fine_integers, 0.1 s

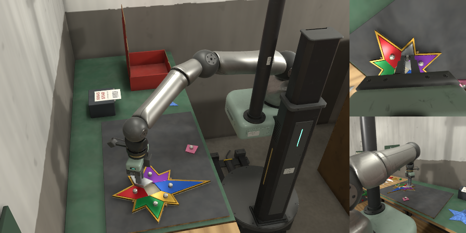R -262 637 45, 0 0 -100, 93 -38 0, 14. Base. Camera -1057 666 960, 76 -15 -63, -18 -98 1
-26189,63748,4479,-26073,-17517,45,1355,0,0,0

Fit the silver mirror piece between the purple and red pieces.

-26156,63764,4301,-26077,-17508,43,0,-3,0,0
